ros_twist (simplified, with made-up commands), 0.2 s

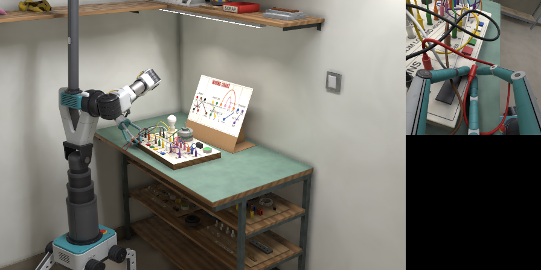R 361 -97 860, -20 -86 -47, -91 35 -24, 10, tips 0 -13 200, 9 7 200, -8 6 199. Base. Camera -1764 -2046 1935, 77 54 -34, 58 -82 0

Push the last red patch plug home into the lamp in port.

twist: {linear: {x: 0.000, y: 0.000, z: 0.000}, angular: {x: 0.00, y: 0.00, z: 0.00}}
gripper: {position: 0.000}
thumb: {thumb_x: 0.000, thumb_y: 0.000, thumb_z: 0.000}
index: {index_x: 0.000, index_y: 0.000, index_z: 0.000}
middle: {middle_x: 0.000, middle_y: 0.000, middle_z: 0.000}
cmd_vel: {linear: {x: 0.000, y: 0.000}, angular: {z: 0.00}}
